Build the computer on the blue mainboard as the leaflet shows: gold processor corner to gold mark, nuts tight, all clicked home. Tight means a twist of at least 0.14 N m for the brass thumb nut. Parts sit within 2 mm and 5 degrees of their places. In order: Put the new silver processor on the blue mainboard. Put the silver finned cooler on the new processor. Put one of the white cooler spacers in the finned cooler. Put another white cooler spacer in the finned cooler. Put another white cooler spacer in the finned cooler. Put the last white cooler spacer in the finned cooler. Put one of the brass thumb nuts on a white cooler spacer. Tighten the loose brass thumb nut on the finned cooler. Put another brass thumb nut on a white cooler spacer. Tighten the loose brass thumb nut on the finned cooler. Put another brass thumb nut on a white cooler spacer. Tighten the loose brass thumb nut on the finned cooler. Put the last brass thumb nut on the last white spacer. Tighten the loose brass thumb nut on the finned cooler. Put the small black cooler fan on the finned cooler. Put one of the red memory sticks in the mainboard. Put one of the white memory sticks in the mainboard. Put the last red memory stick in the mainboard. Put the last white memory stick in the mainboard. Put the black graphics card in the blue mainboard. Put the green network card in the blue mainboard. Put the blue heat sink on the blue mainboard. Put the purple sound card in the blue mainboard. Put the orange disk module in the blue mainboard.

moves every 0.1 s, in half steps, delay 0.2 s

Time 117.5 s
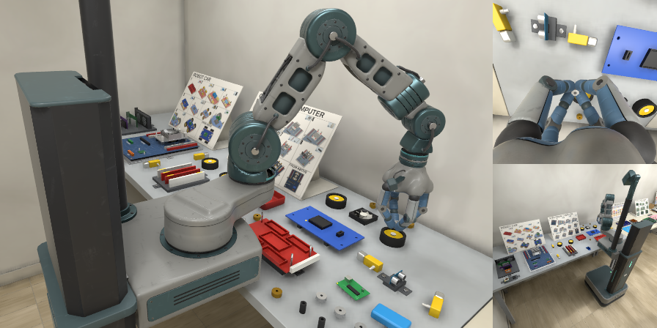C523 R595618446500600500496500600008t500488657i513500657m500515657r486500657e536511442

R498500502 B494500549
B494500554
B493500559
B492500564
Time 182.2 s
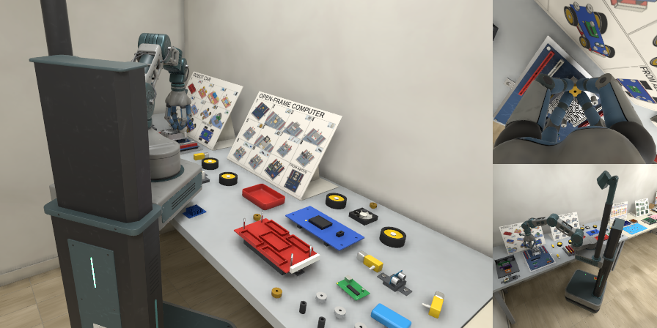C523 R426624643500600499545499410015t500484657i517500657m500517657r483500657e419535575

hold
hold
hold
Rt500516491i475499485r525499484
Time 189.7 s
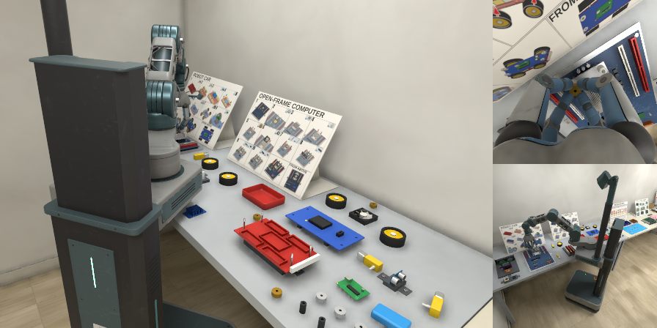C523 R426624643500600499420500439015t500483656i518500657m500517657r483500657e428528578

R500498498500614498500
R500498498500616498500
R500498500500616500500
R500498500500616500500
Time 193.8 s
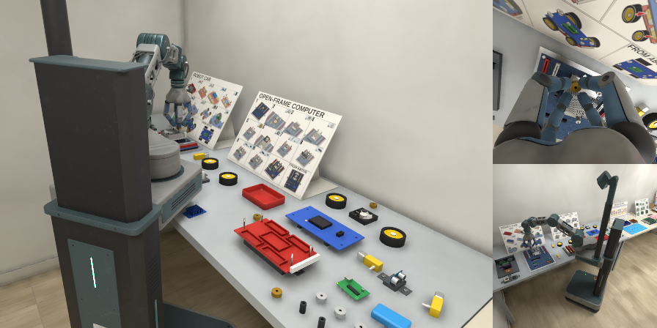C523 R426618642500600500530500405024t500479656i522500657m500522657r479500657e419533573

R535484410500498500500t500498501
R552496387t500498501i501500500m500502500r498500500
R564500375i501500501
R575502371
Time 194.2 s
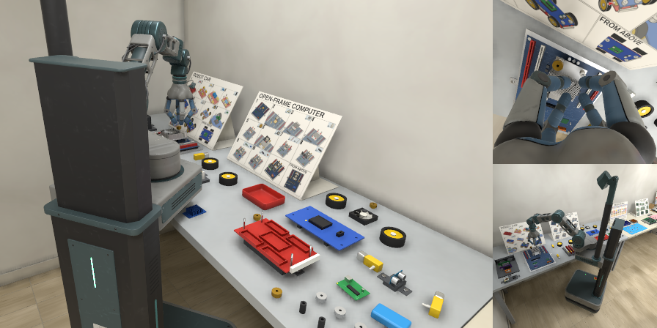C523 R433614624500600501531501405028t500476657i523500657m500524657r477500657e419521559

R582502372498498498500
R588502377
R593502381498498500500
R598502384
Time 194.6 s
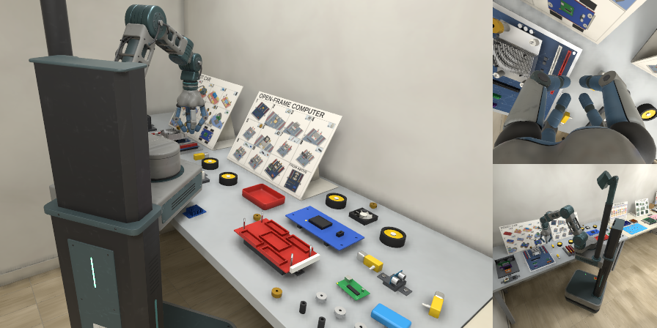C523 R448614600500600501532501405030t500476657i524500658m500524657r476500657e421513545

R600500386e526488456
R600500390498498498500e529494463
R600502390e534496471
R602502389e541496478
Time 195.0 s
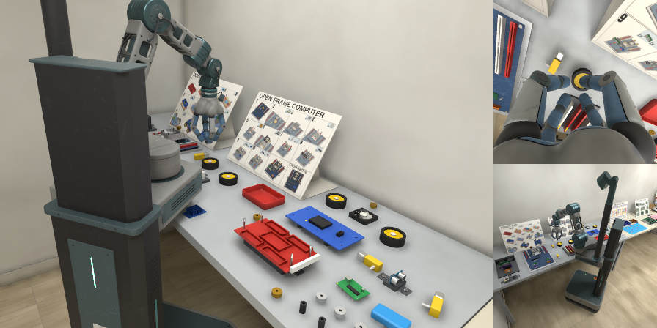C523 R468614575500600501533501406030t500476657i524500658m500524657r476500657e426508533

R605502391e548502481
R603502391500500500500
R600502388500498500500
R598502386
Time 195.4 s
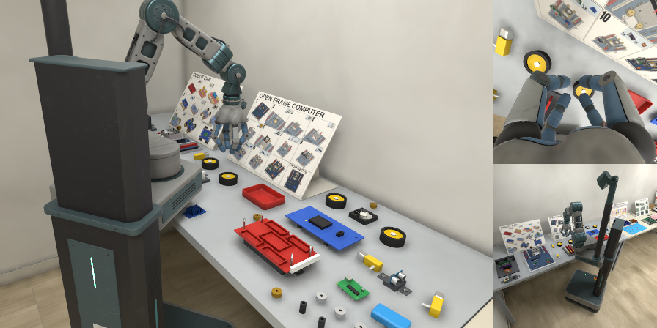C523 R493615548500600501534501406030t500476657i524500658m500524657r476500657e438508526

R596500384
R591502381500500498500
R587502380500498498500
R580502374
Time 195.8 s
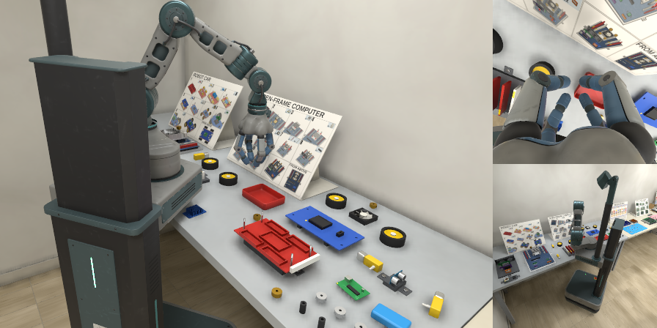C523 R513615523500600501535501406030t500476657i524500658m500524657r476500657e453510522

R573500369
R564500365
R556502362500500498500
R543502358500498498500
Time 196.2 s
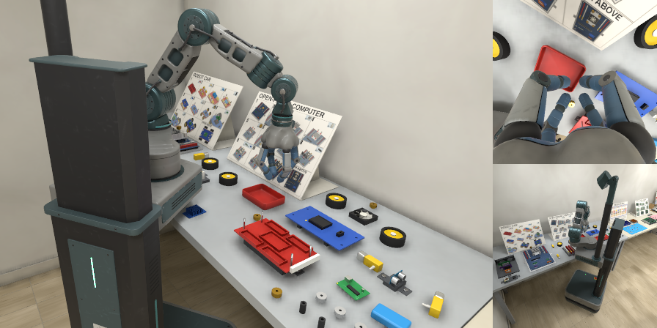C523 R529615495500600502536501407030t500476657i524500658m500524657r476500657e469515513

R533502355
R520502353
R508502351
R493502351500498498500e531534424
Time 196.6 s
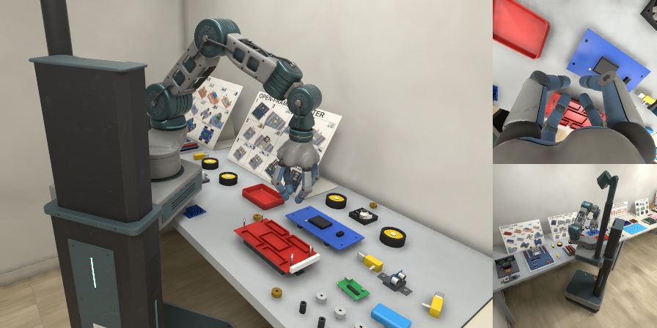C523 R536616464500600502537502407030t500476657i524500658m500524657r476500657e481521499

R482502353e523534424
R470502355e520532422
R464502358e518532420
R458504369
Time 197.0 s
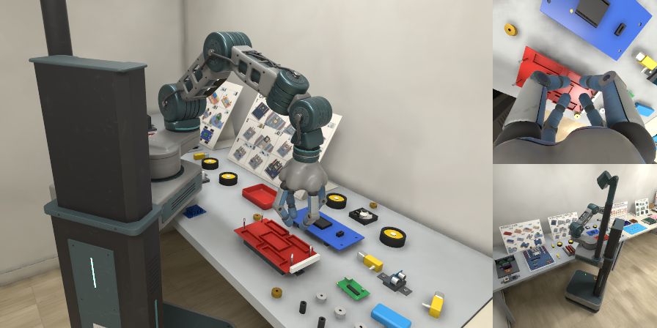C523 R533616436501600503537502407030t500476657i524500658m500524657r476500657e486526486

R454504386
R462504413
R470504438
R482502462498498500500
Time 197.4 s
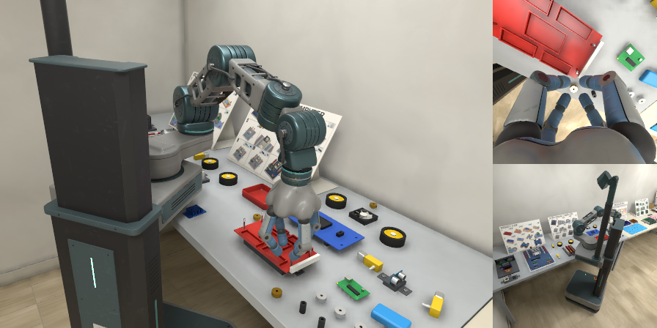C523 R523617407501600503537502407030t500476657i524500658m500524657r476500657e489533467

R491500479
R497500492
hold
hold
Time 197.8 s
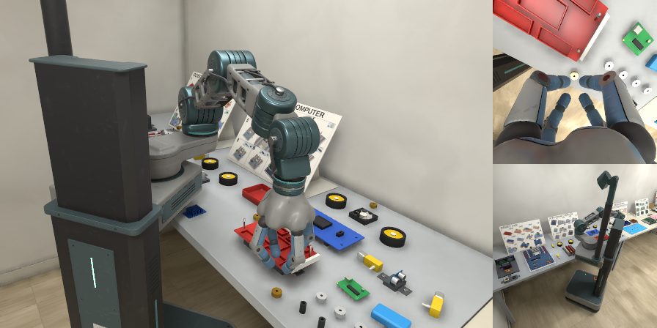C523 R521617401501600502538502408030t500476657i524500658m500524657r476500657e490535463

hold
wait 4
R500512500m500499500r501500500
R500526500
R498550498502502500500
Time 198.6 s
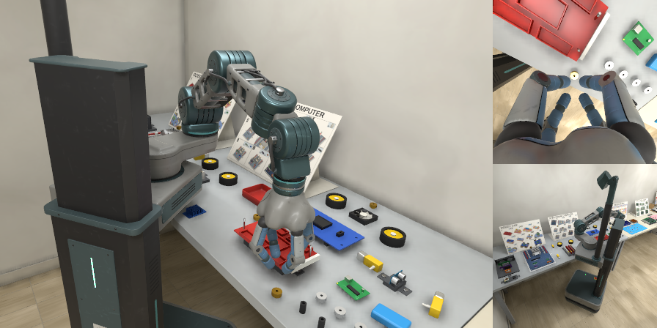C523 R521617402501600502538501408030t500476657i524500658m500524657r476500657e490535463

R496566499e502534486
R498568498
R500560500
R500542500
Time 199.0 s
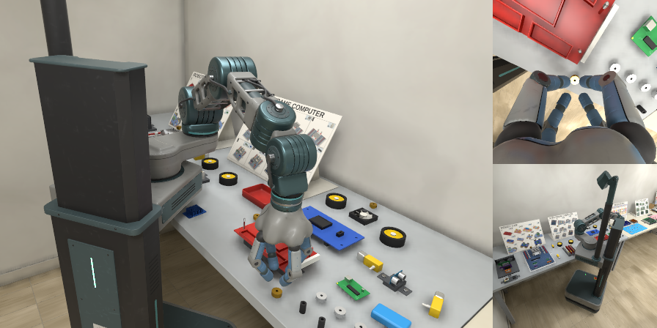C523 R520627401501600503537502407029t500476657i524500658m500524657r476500657e490539461

R500522500
R500508500
hold
hold
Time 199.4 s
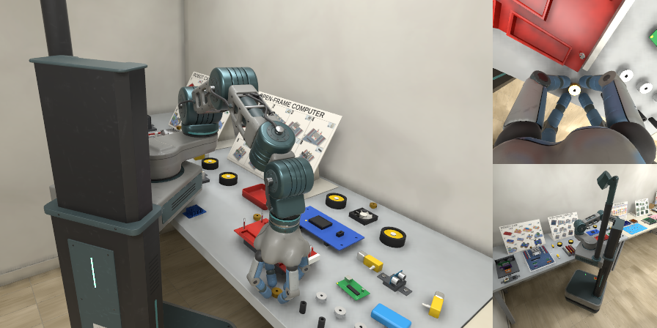C523 R520637401501600503537502407029t500476657i524500658m500524657r476500657e491544460

hold
Rt500505500i494500499m500496500r504500500
hold
Rt500505500i495500500
Rt500505500i496500500m500496500r504500500
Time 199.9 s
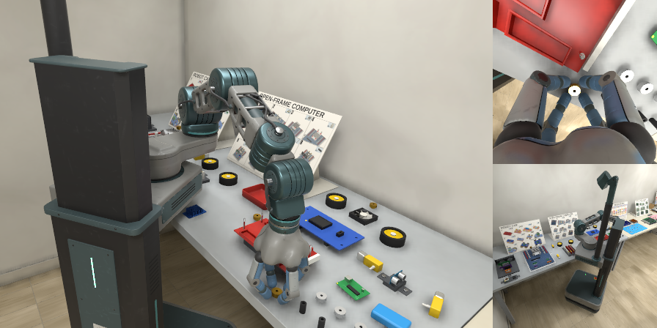C523 R520637401501600503537502407025t500478657i522500657m500522657r478500657e491544460

Rt500505500i496500500m500496500r504500500
Rt500501500i495500500m500496500r504500500
Rt500504498i494500497m500495497r505500497
Rt500510494i484500491m500485491r515500491
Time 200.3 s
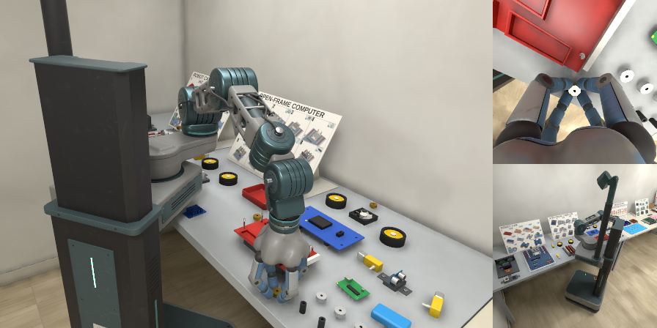C523 R520637401501600503537502407018t500482658i518500658m500519658r481500658e491544460

Rt500517490i476500484m500476485r524500485
Rt500517490i475500484m500475485r525500485
R500498500
R500488500
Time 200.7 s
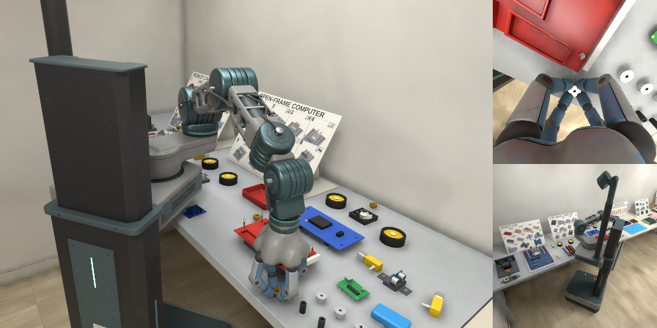C523 R520637401501600503537502407015t500484656i516500657m500517656r482500656e491544460

R500470500
R501444504500498500500
R503426510500496500500
R513428532500486500500
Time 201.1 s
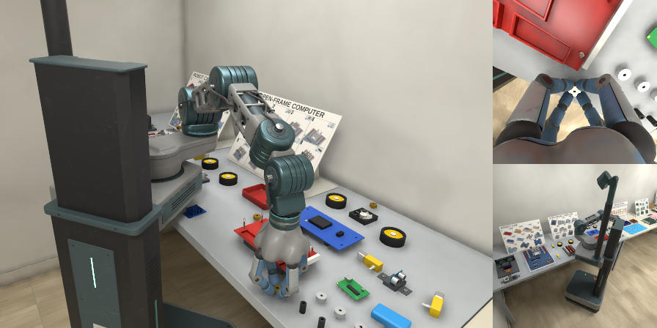C523 R520634401501600503537502407014t500484656i516500656m500517656r482500656e491542460

R523442557500474500500
R533462586500460500500e491472560
R541480607500448498500e486476569
R538492618500442498500e485472571
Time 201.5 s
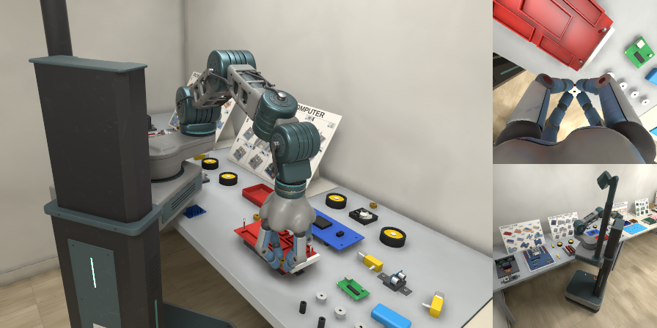C523 R524618410501600502550501414014t500484656i516500656m500517656r482500656e489532471

R533496620500440500500e490464568
R529498621500438500500
R525500622500436500500
R514500621500434500500e481470564
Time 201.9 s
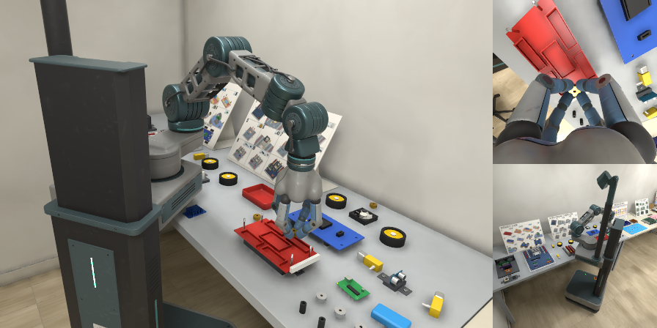C523 R532617435501600502582500443014t500484656i516500656m500517656r482500656e486525486

R506498618500432498500
R502498617500430498500
R493498616500430500500
R485500614500430500500
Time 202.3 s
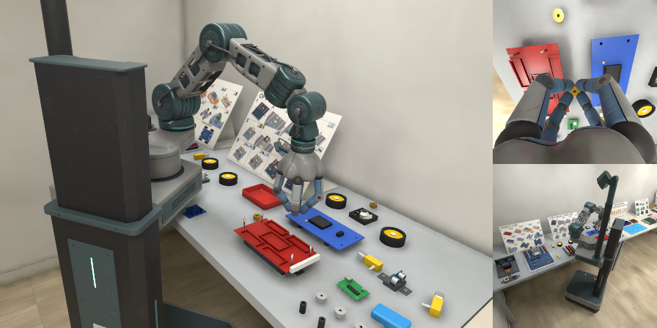C523 R535617461502600502599499490014t500484656i516500656m500517656r482500656e480520500

R478500611500428500500
R470498608500428500500
R466498606500426500500
R459500605500426500500
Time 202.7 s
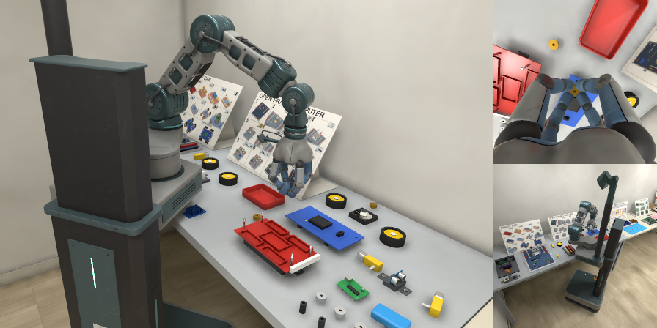C523 R532617483501600501593498536014t500484656i516500656m500517656r482500656e474517508

R451500603500426500500
R444500598500426498500
R442498594500426498500e439490524
R437498593500428500500e438492520
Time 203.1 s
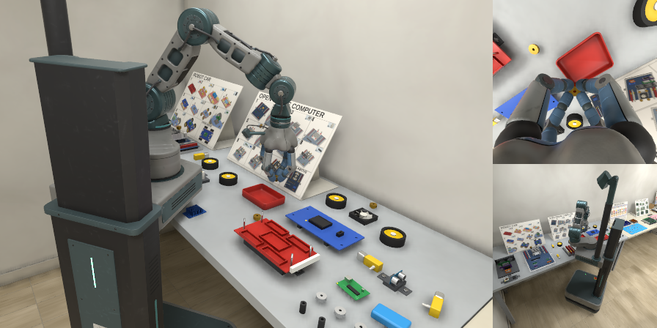C523 R524617506501600501560498580014t500484656i516500656m500517656r482500656e463513517

R431500589500428500500t500515492m499476485
R428500588500426500500
R424500586498426500500
R422498583498428500500
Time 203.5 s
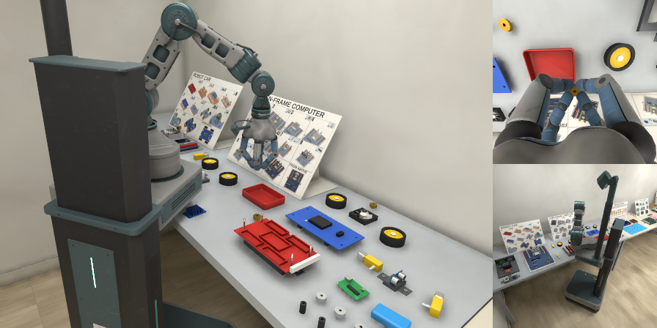C523 R508616528501600501501499600014t500484656i516500656m500517656r482500656e447510522

R419500581500430500500
R417500579500430500500
R415500578500428502500
R412498576500428500500
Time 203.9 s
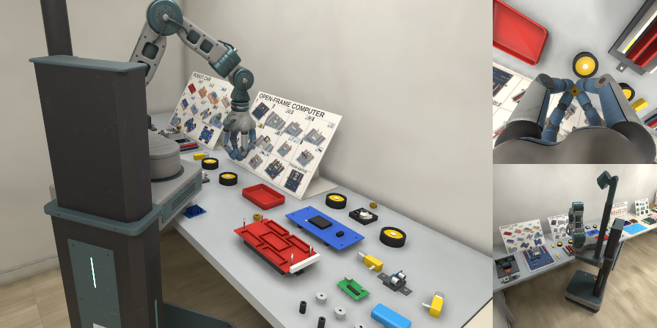C523 R491616546501600501450500586014t500484656i516500656m500517656r482500656e435508525

R412500574500430500500
R410500574500430500500
R410500574500430500500
R410498574500430500500e465510511
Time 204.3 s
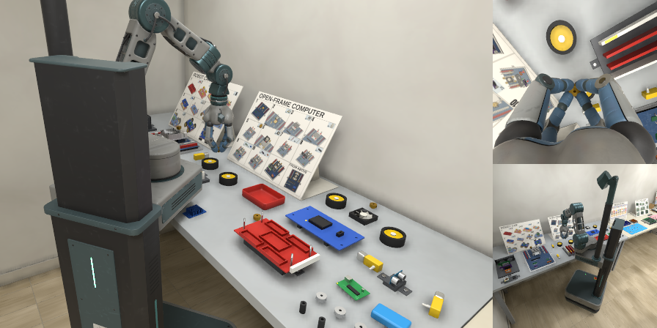C523 R472616563501600501412500548014t500484656i516500656m500517656r482500656e426507527

R410498572498430500500
R410500572500430500500
R412502574500430502500m499476485
R412500574500430502500m499476485r525501485
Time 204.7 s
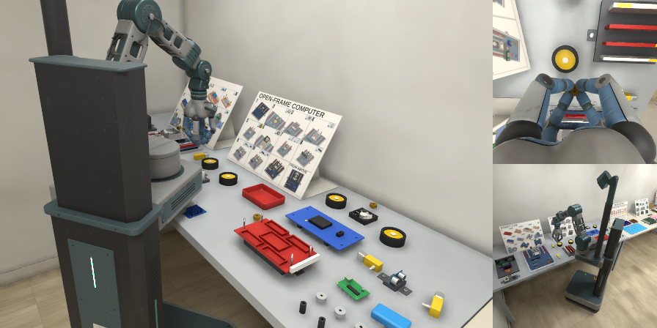C523 R452616579501600500400501497014t500484656i516500656m500517656r482500656e418509531

R412498576500430500500m499476485
R412500576500430500500m499476485
R415500578500430502500m499476485
R422500573502434502500m499476485e474530538
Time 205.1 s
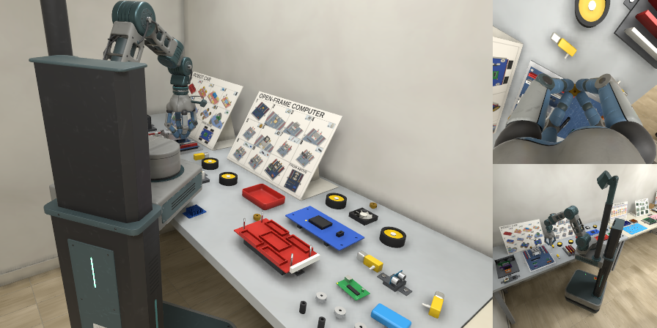C523 R433616595501600499415500447014t500484656i516500656m500517656r482500656e413513539

R435500563502442502500m499476485e477530536
R461500536502466500500m499476485e488514524
R490500514m499476485
R502500500m499476485
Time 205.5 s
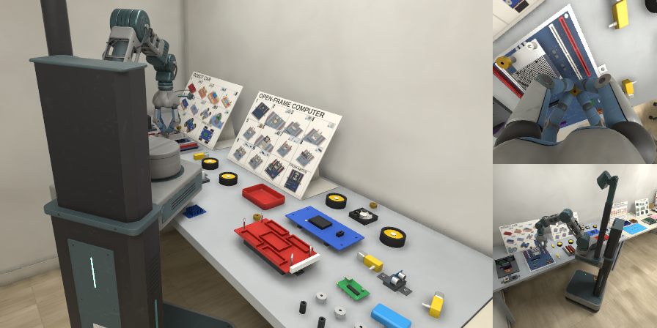C523 R419616608500600499445500416014t500484656i516500656m500517656r482500656e408517546

Ri476501485m498476485
R498500502500498502500i476501485m498476485r525501485
R490504514500488502500i476501485m498476485r525501485
R483508523500480500500i476501485m498476485r525501485
